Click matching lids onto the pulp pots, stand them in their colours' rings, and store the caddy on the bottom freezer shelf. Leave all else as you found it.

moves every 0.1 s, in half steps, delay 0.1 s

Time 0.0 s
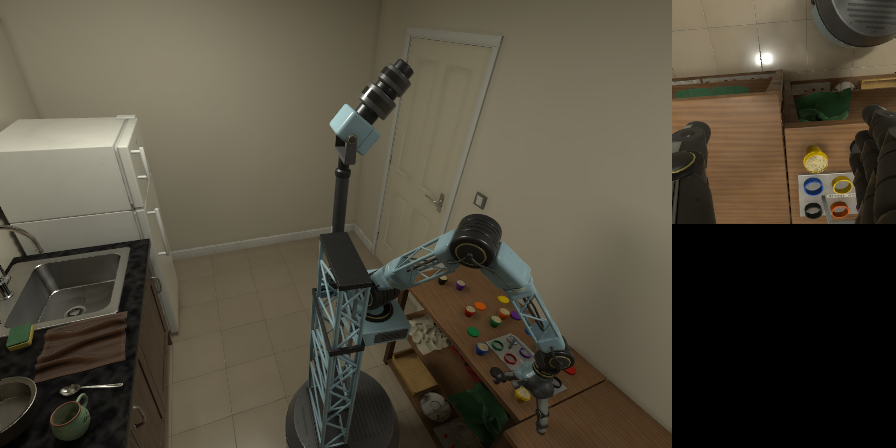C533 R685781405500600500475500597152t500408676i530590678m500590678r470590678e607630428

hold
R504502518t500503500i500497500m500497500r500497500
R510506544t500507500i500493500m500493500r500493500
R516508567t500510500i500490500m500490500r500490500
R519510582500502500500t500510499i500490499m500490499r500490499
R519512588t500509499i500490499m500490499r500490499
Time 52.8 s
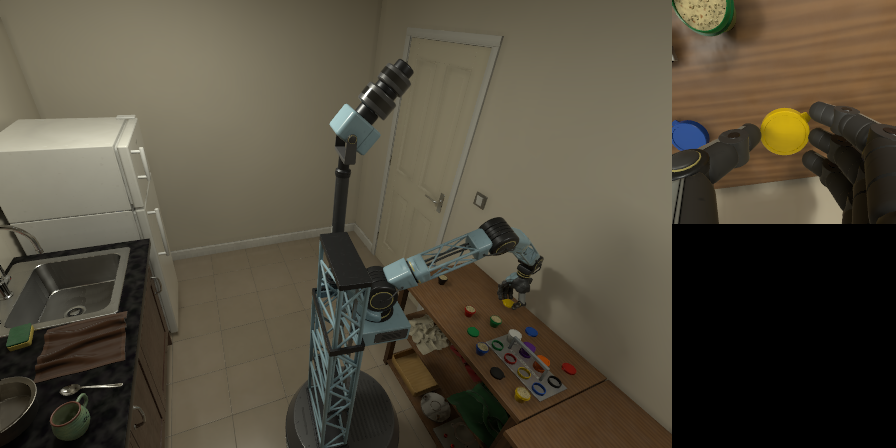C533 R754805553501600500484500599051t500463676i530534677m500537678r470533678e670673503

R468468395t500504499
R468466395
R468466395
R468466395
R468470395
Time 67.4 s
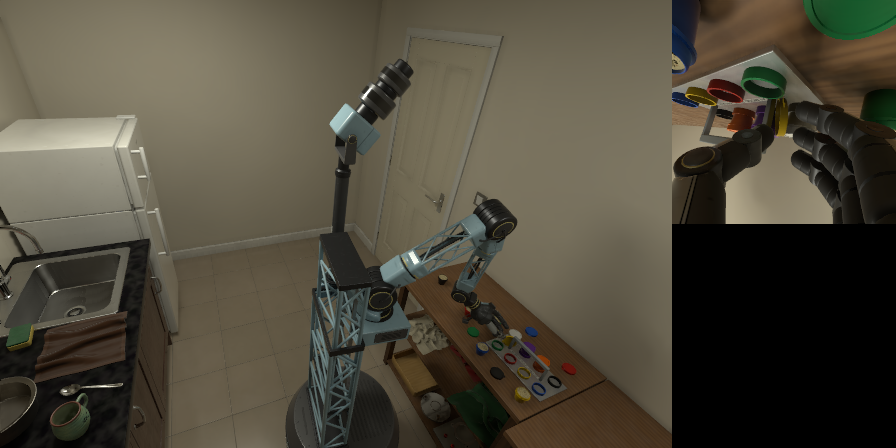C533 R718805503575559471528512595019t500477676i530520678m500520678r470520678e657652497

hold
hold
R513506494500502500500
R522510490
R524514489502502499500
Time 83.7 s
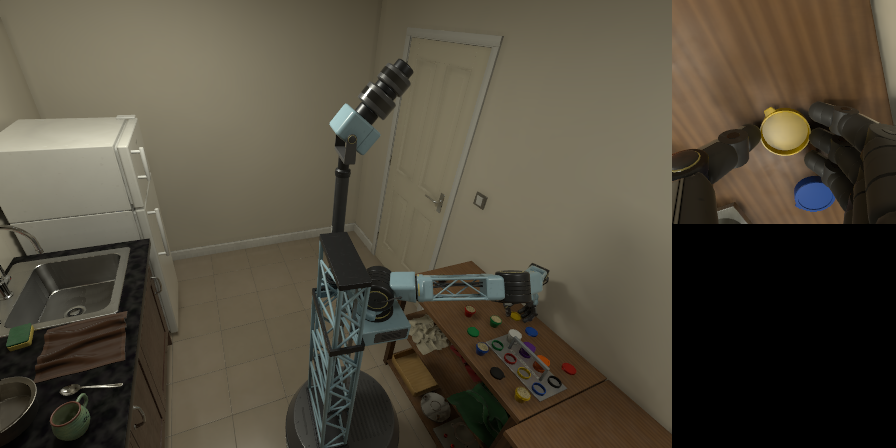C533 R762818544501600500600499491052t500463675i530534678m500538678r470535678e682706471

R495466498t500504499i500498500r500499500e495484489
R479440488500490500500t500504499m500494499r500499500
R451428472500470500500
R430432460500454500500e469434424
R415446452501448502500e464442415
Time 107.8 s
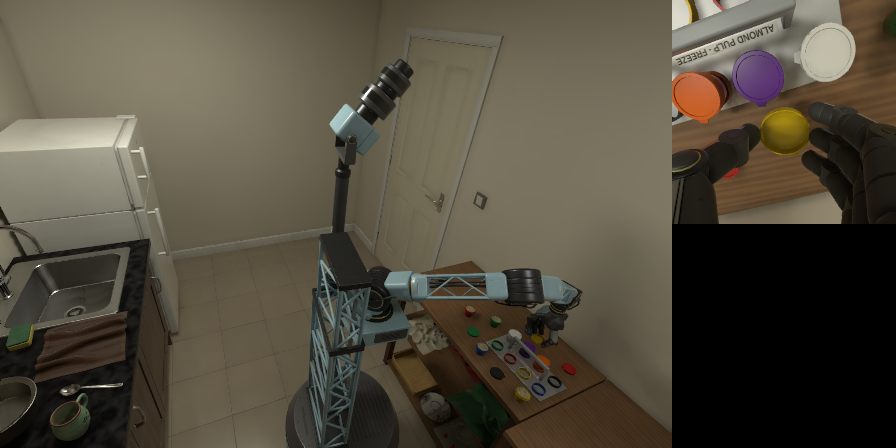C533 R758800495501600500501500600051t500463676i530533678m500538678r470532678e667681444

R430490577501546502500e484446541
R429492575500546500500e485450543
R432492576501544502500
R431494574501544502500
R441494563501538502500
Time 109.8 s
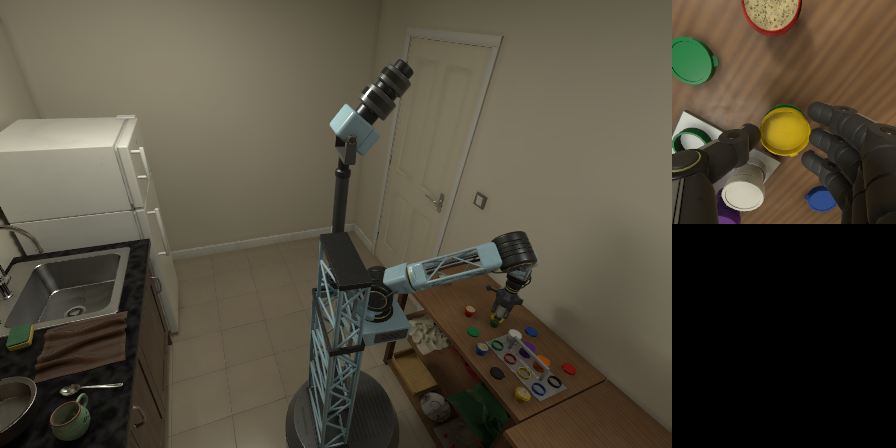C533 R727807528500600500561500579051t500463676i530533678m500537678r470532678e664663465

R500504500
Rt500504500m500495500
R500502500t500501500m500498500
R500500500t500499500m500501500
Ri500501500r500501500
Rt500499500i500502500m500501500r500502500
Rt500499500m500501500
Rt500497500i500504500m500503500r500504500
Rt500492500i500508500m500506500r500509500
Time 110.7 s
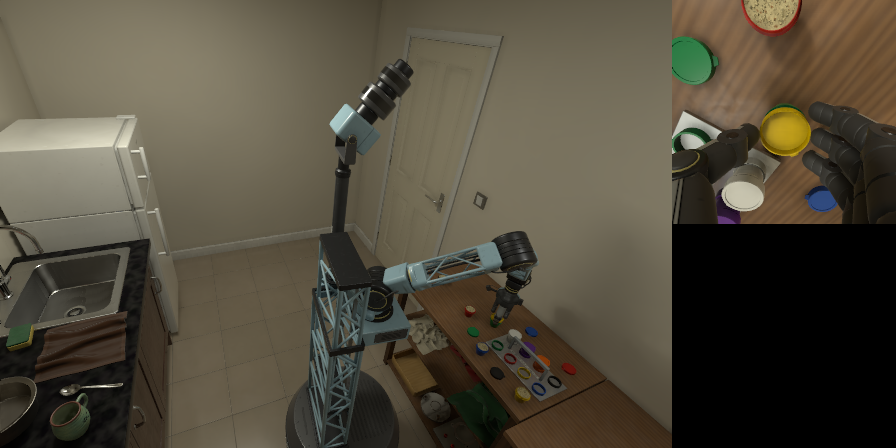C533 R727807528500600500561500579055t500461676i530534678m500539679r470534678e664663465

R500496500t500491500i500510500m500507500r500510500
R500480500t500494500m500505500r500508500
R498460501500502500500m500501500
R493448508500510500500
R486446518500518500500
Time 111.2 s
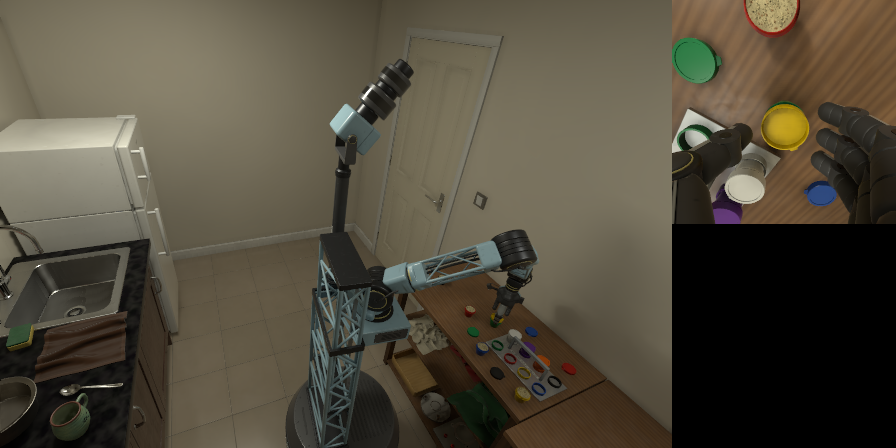C533 R727803528500600500561500579069t500454676i530544678m500546678r470544678e662661465

R483452526500522500500e476466516
R483460526500522500500e481474516
R490478516500514500500
hold
R499500498
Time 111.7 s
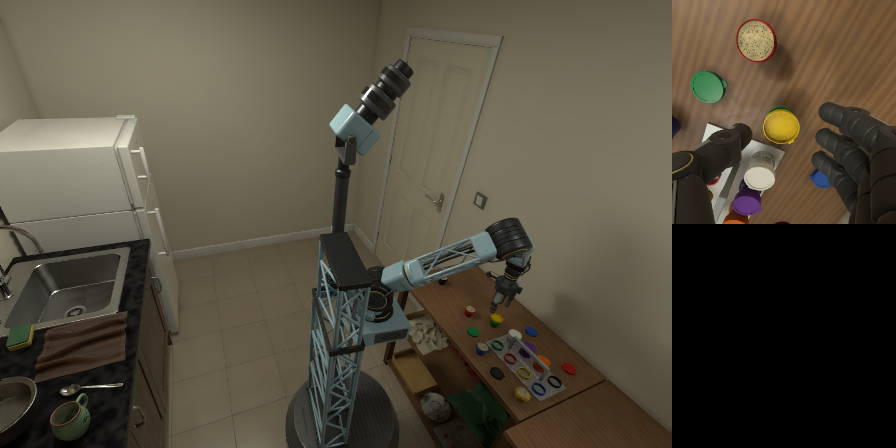C533 R723791533501600500574499568068t500453676i530544678m500545679r470544678e656653469

hold
hold
hold
Rt500497501i500505501m500502500r500505501
Rt500486504i500521502m500513503r500521502
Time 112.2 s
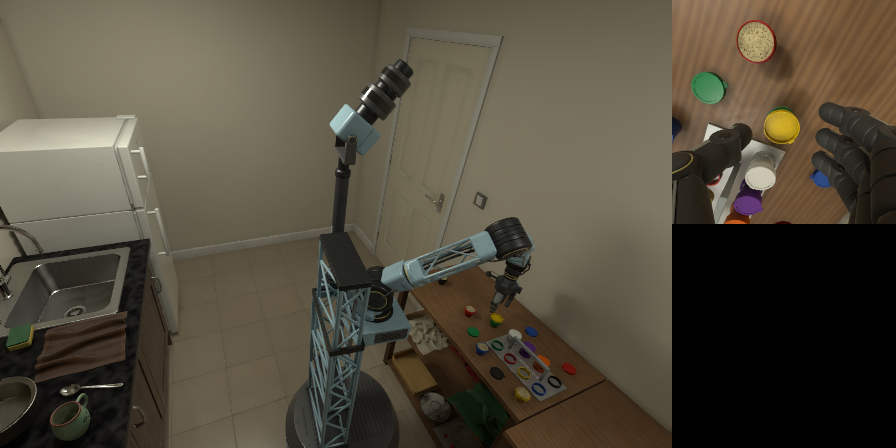C533 R723791533500600500574500568069t500453676i530545678m500545679r470545678e656653469

Rt500470504i500546499m500529503r500546499
Rt500460500i500565484m500538500r500564486
Rt500470498i500556478m500532497r500551482
Ri500529485r500533481
Rt500490497i500512492r500517487
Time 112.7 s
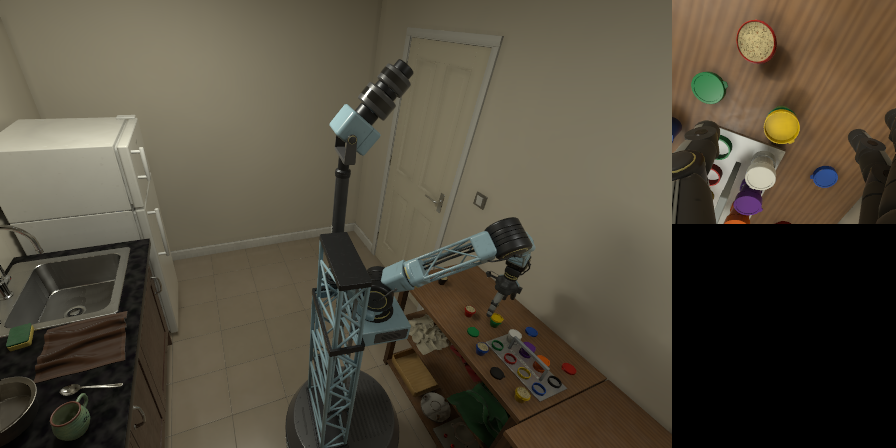C533 R723791533500600500574500568149t500414678i530614665m500586680r470612667e656653469

Rt500494498i500507495m500502499
Ri500506495
R501500502496502497500t500502499m500497499
R499502503489502492500t500507500m500494500
R498502505483502488500t500509500m500491500
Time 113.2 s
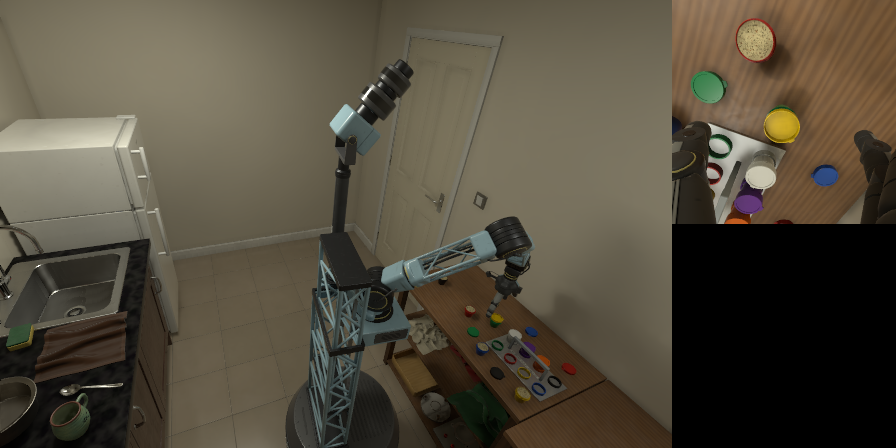C533 R724792533502600499574500567152t500410677i530622660m500588678r470624657e656652470

R496502506482502486500t500510499m500490500
R498504505482502486500t500509499m500489499
R497504504482502486500t500508499m500490499
R495504504482502486500t500507500m500490500
R495504504482502486500t500506500m500490500
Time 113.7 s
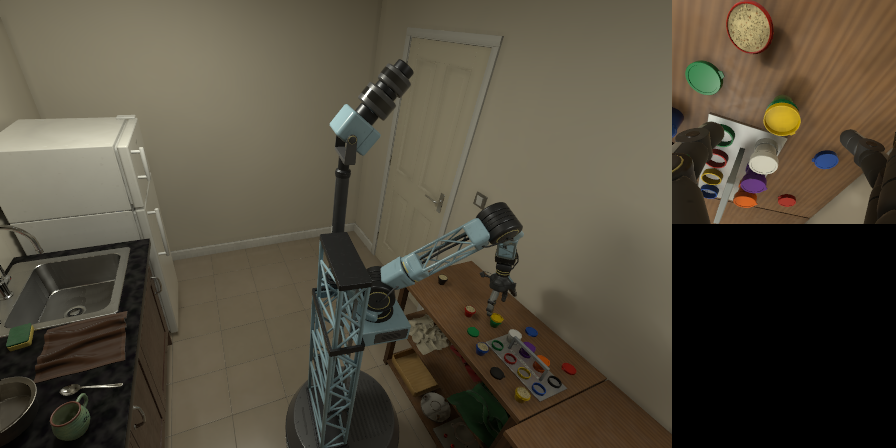C533 R723793533513598483576501565125t500424676i530621661m500571678r470624657e653647484

R497504504482502486500t500507500m500489500
R498504505481502487500t500507500m500489500
R497504504481502487500t500508499m500489500e495500551
R497504504482502486500t500508499m500488500
R497504504482502486500t500509500m500488500
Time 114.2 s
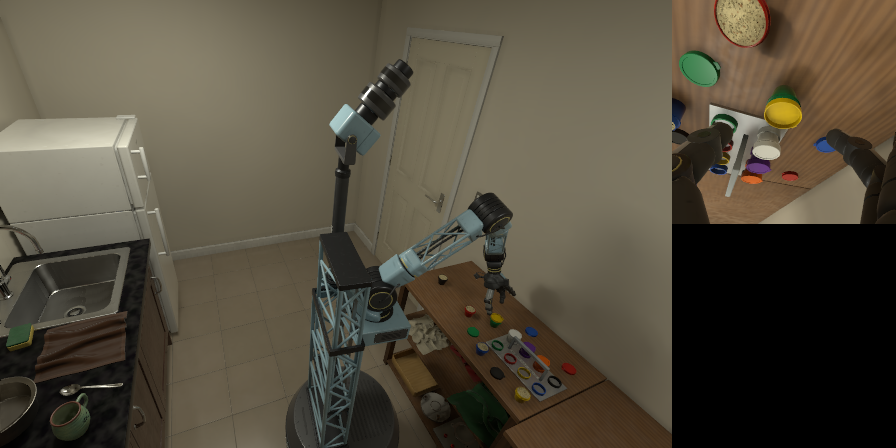C533 R723794534524591468577502563099t500433676i530621661m500555678r470624657e651646498

R498504505482502486500t500509500m500495500
R498506505482502486500t500509500m500495500
R497506504482502486500t500509500
R497506504482502486500t500509500
R497506504482502486500t500504500m500499500
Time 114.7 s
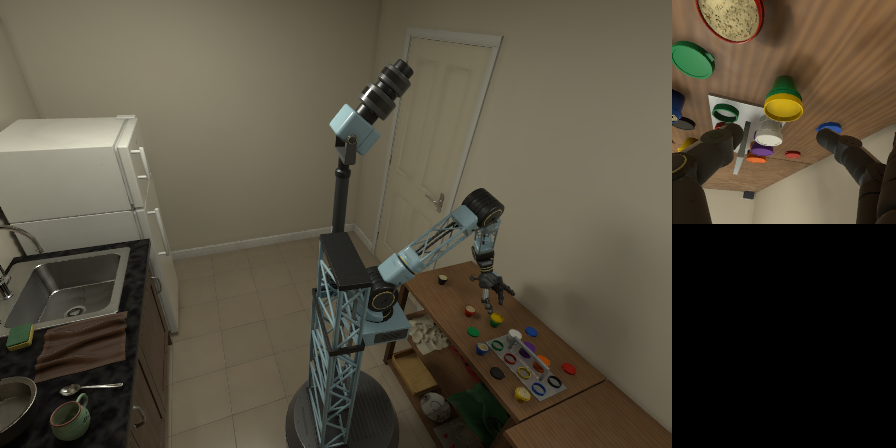C533 R723795535534582454579502562077t500445676i530621661m500546678r470624657e650648511

R497506504481502487500t500504500i500503497m500490499r500499501
R497504504481502487500t500501500i500504496m500499500r500500499
R498506505482502486500t500504500
R499506503482502486500t500504500i500503497r500501499e504526542
R499506503482502486500r500503497
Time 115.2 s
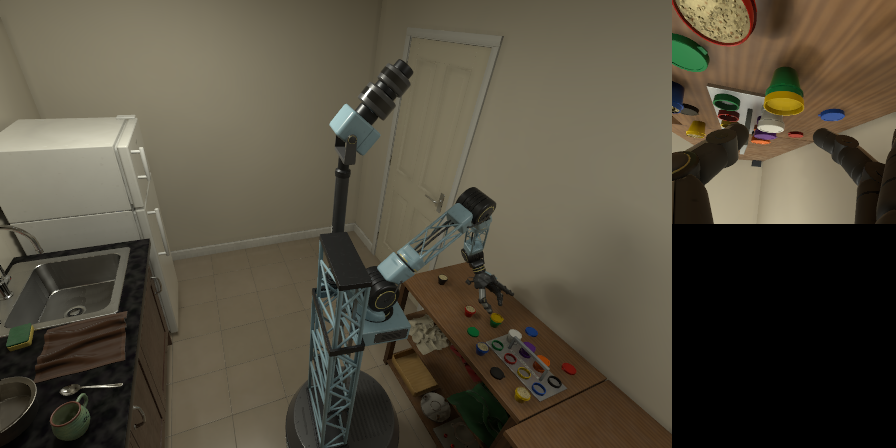C533 R722796535542570442580502560069t500450676i530620661m500542678r470622660e650653524

R497506504482502486500i500503497r500503497
R498506505482502486500i500503497r500505496
R497506504482502486500i500506494r500503497
R498506501482502486500i500507494r500505496
R498506501481502487500
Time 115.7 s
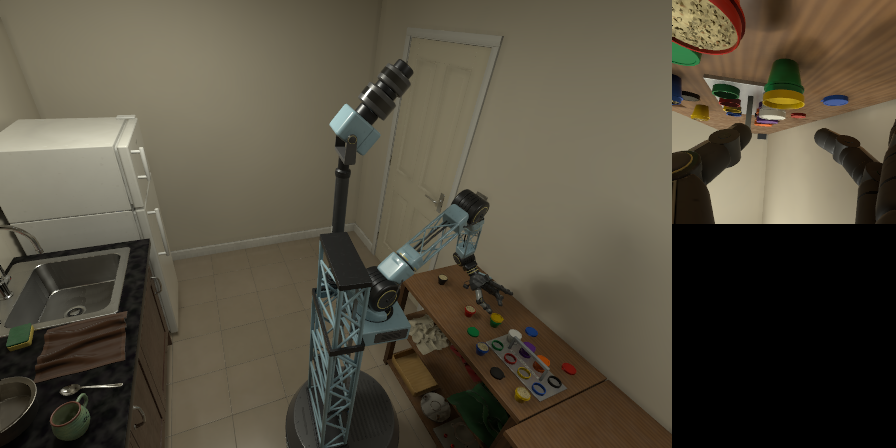C533 R722797536549553431582501558068t500453676i530618663m500544678r470622660e650661536

R499506503481502487500i500504497
R499506503482502486500i500503497r500501499
R499504503487500491500
hold
R499500498499500498500
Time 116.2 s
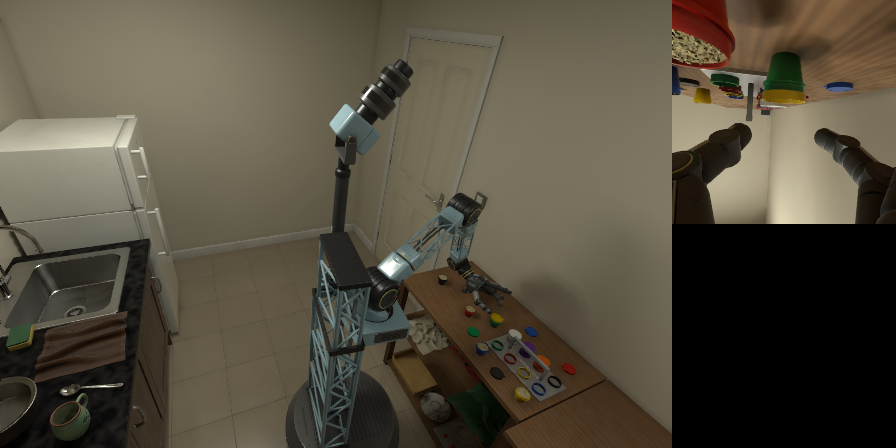C533 R722798537552538424582500557068t500453676i530624657m500544678r470625657e650670547

R499500498
hold
R503508496
R507524488e515520495
R511534481
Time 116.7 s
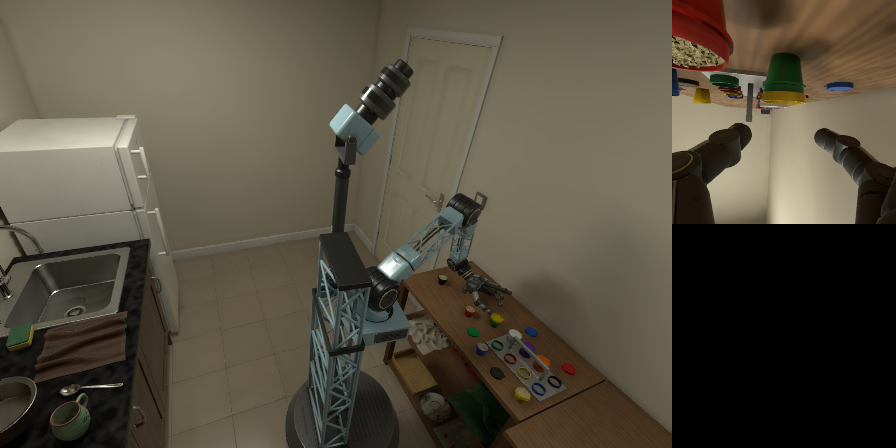C533 R722799536553538424582500557068t500453676i530625657m500544678r470625657e651670547

R512534479
R510526484
R507524488
R507522488
R507518488500500500500
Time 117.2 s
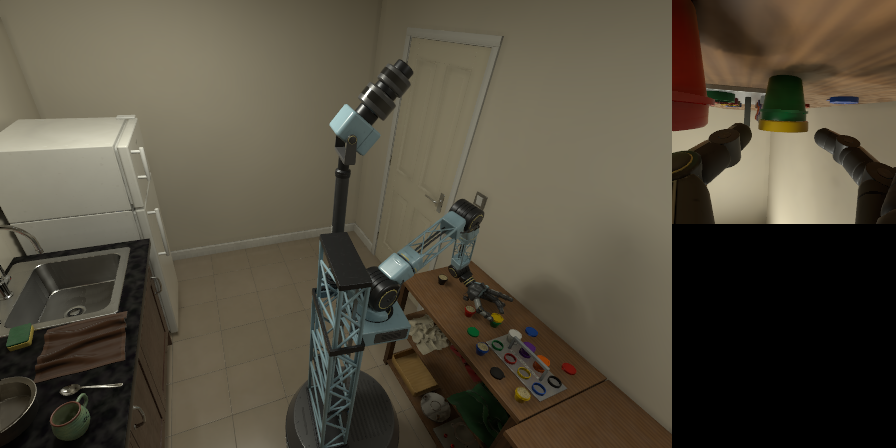C533 R725807532552538424583500556068t500453676i530625657m500544678r470625657e655677547

R506514490
hold
hold
hold
hold
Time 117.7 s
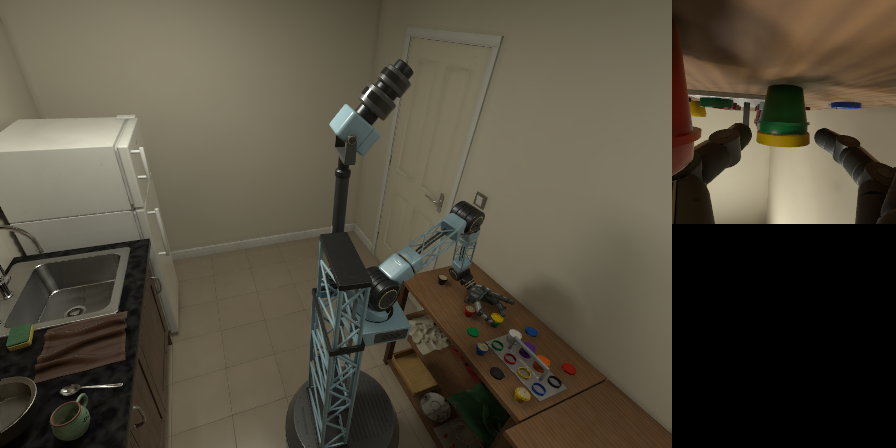C533 R726809530552538423583500556068t500453676i530625657m500544678r470625657e656679546

Rt500502500m500498500
R498500501t500505500m500495500
Rt500509500m500492500
Rt500511500m500495500
R500500500t500505500m500495500
Rt500501500m500499500
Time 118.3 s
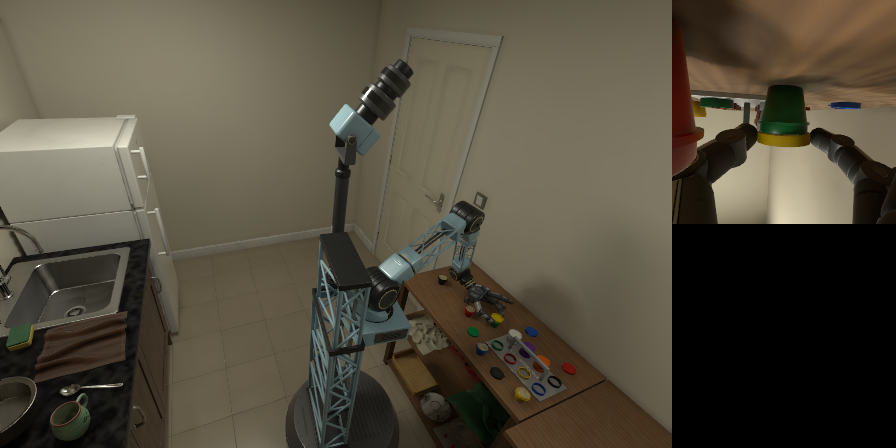C533 R726809530552538424583500556054t500461676i530625657m500538678r470625657e656679547

Rt500502499i500499501m500494499r500499501
Rt500505499i500494505m500490498r500495504
Rt500508498i500493506m500487497r500493506
Ri500492506r500493506
Rt500509498i500492506m500488497r500492506
R500496500i500492506r500492506
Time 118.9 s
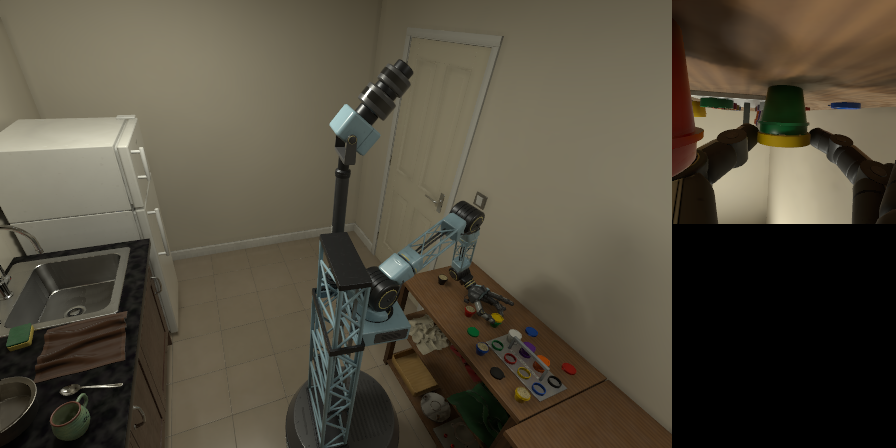C533 R726809530552538424583500556051t500462676i530618662m500536678r470619662e656679547

R500482500t500508499i500492505r500492506
R500466500i500492505r500492505
R500458500i500492505r500492505e491468486
R500462500i500492505r500495503
R499478498i500492505r500494503
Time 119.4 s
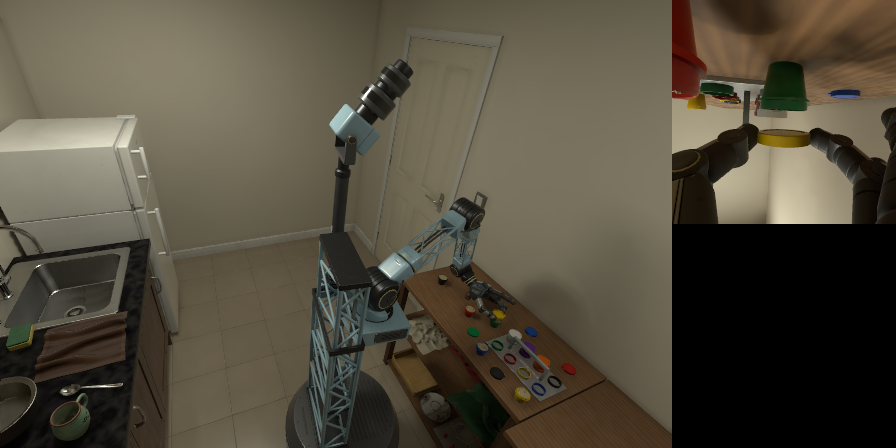C533 R726803530553538424582500557051t500462676i530605671m500536678r470605671e654674545

Ri500493504
R500498500
Rr500496502
R502498499499500503500r500496502
R506492504492494517500
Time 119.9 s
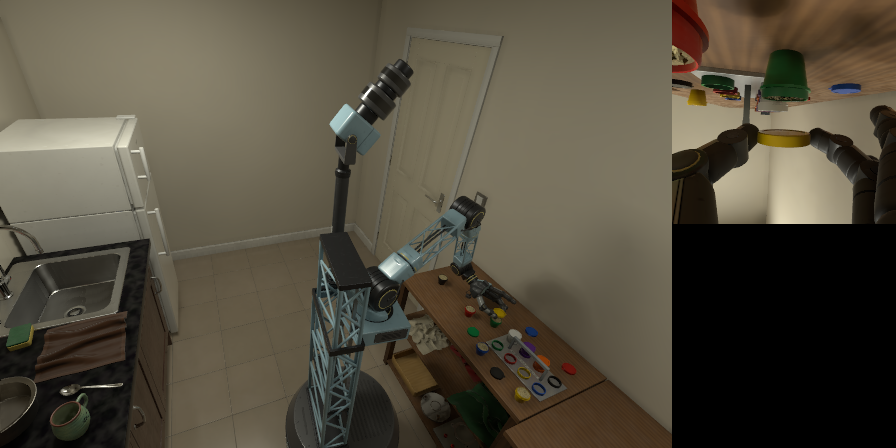C533 R726801530552538424582500557051t500462676i530597676m500536678r470599675e654672544

R510486506486490531500
R511480510481486540500i500499500r500498501
R515480513481484544500
R515480513482482546500e506488475
R514480511482482546500i500498500r500499500e508488474
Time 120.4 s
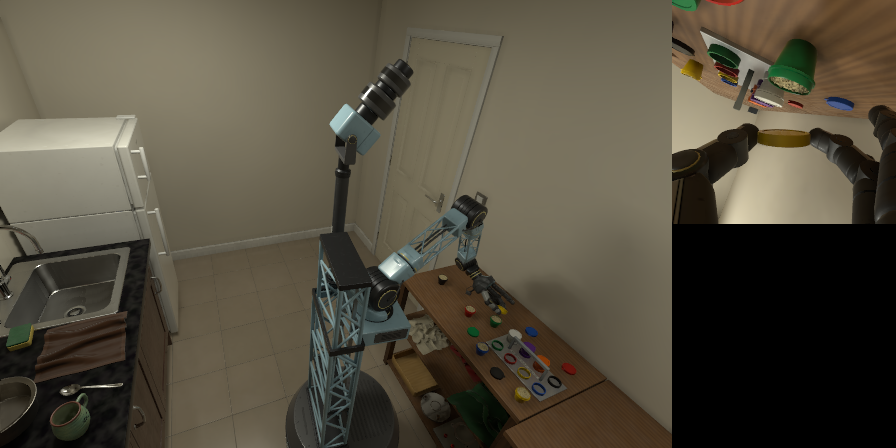C533 R729797533548543423570533563051t500462676i530596676m500536678r470596676e654669541

R513482509484480545500e507490477
R511484510484480545500e506492480
R513484509484480545500e508496479
R514484511484480545500e509500482
R515486513484480545500
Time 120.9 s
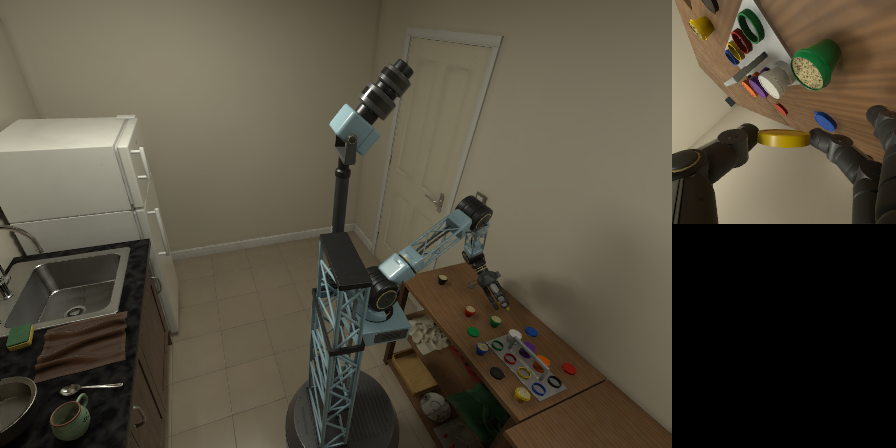C533 R732792536542550424537567564051t500462676i530594676m500536678r470595676e656667535

R514488511484480545500
R514492511483478543500
R514494511482474542500
R514494511482472542500
R511494510482472542500e511510490
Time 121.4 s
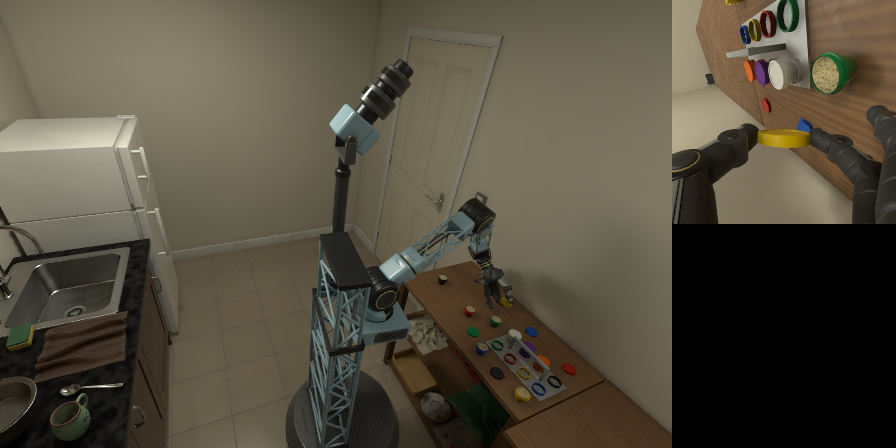C533 R736790539537554424493583555051t500462676i530594676m500536678r470595676e658668532

R512496512481472540500e512514492
R514500511481472540500
R512502512481472540500
R513502509482472542500
R514504511484472541500
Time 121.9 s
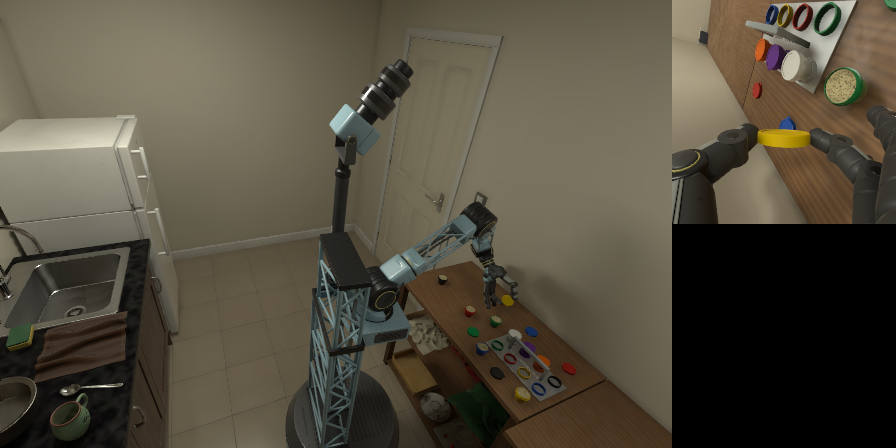C533 R739790542536554424450580533051t500462676i530594676m500536678r470595676e660672531

R514504511483472539500
R512506512481472540500
R513510514481472540500e514524498
R515512513481472540500
R516514510483470539500
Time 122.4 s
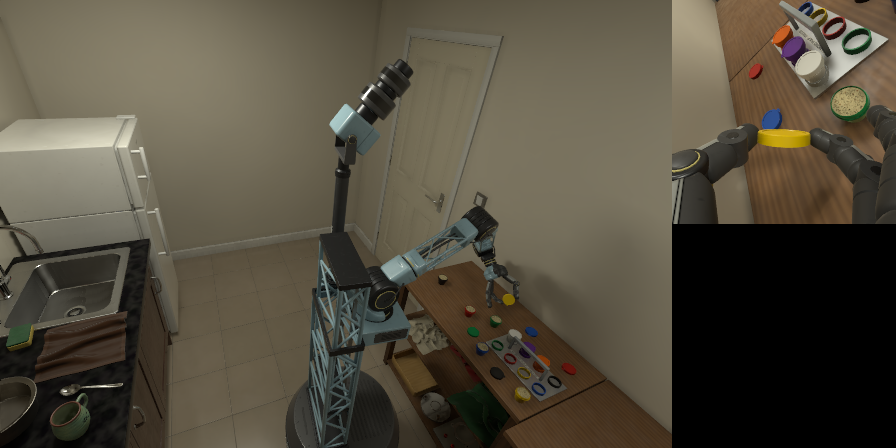C533 R743792545534555424418558505051t500462676i530594676m500536678r470595676e663677531

R512516512483470539500
R510518513483470539500
R512522512481470540500
R514528511481470540500
R514540511481470540500e516546506
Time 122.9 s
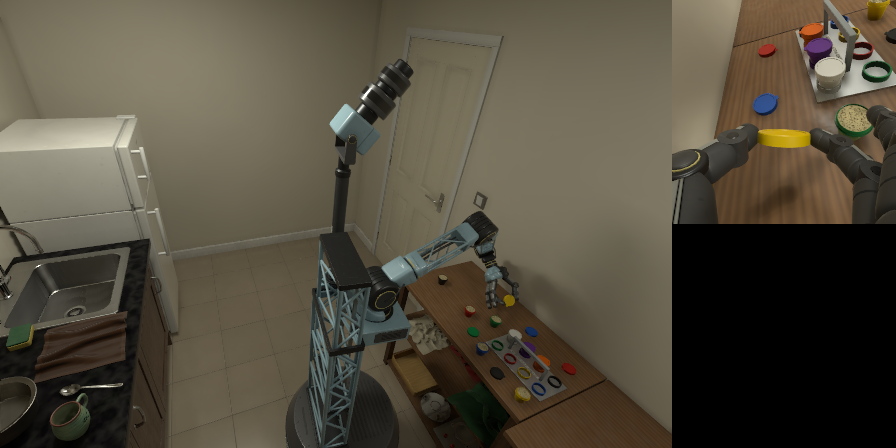C533 R746796548535555424406526477051t500462676i530594676m500536678r470595676e666683532

R514554511483472539500
R514556511486474535500
R510546511487478528500
R504526505492486517500
R501510502
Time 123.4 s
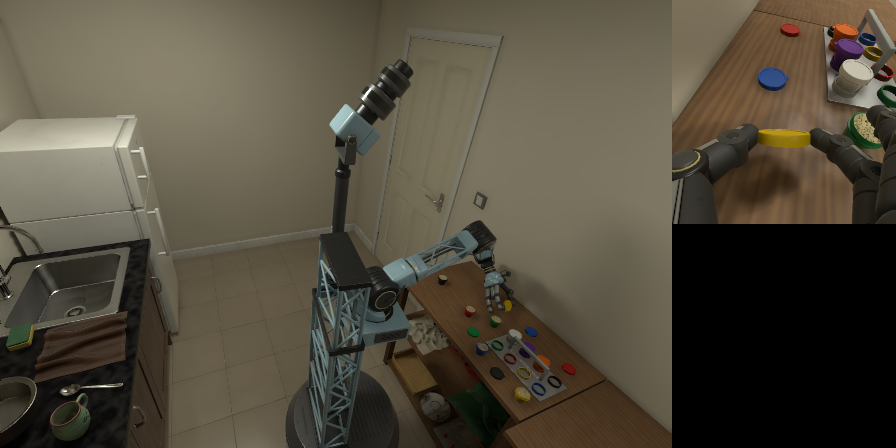C533 R749809551534555423413488452051t500462676i530594676m500536678r470595676e669696535

hold
hold
R502512499
R502524499
R500530500
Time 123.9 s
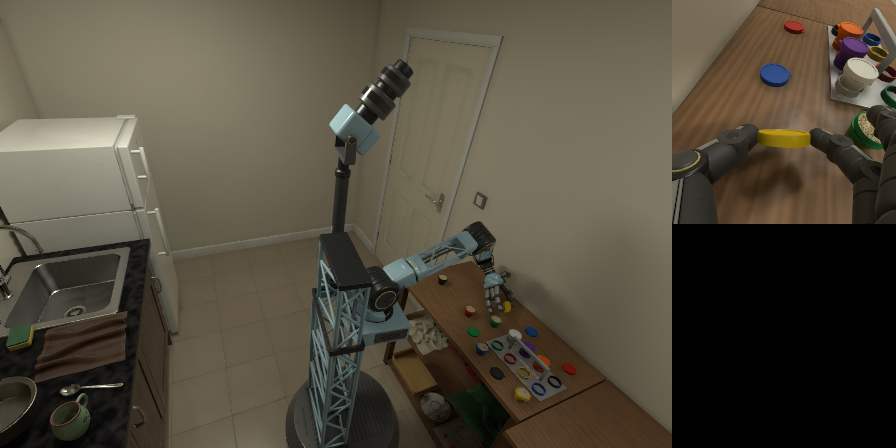C533 R749811551534555424414487451051t500462676i530594676m500536678r470595676e670698535

R498526501
R499516498
hold
hold
hold
